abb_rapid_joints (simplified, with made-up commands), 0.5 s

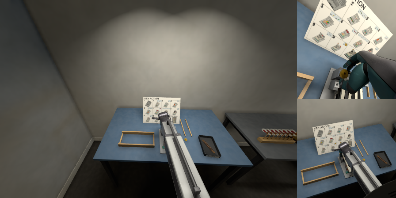R joints -7 85 97 -15 -57 28, 712 57 115, -9 1 -100, 96 -27 -9, 35, tips 15 23 122, 23 72 123, 7 72 123, -8 31 78, -18 32 70. Torso joints 693. Base. Camera 43 174 872, 83 2 -56, 3 -100 0
MoveAbsJ [-7.1,85.2,96.6,-15.2,-56.5,27.9], v10, fine, tool0;
g_MoveTo 34.6;
Set_thumb [15.1,22.7,121.8];
Set_index [23.3,72.5,122.8];
Set_middle [6.6,72.1,123.0];
Set_ring [-8.4,31.4,78.4];
Set_little [-17.9,32.3,70.2];
Set_torso [693.1];
Set_base [0.0,0.0,0.0];

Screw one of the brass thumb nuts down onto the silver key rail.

MoveAbsJ [1.9,85.5,126.3,25.4,-63.8,-52.2], v400, fine, tool0;
g_MoveTo 34.7;
Set_thumb [15.0,22.8,121.8];
Set_index [23.3,72.4,122.8];
Set_middle [6.6,72.8,123.0];
Set_ring [-8.4,31.2,77.8];
Set_little [-17.7,32.0,70.0];
Set_base [0.0,0.1,0.0];
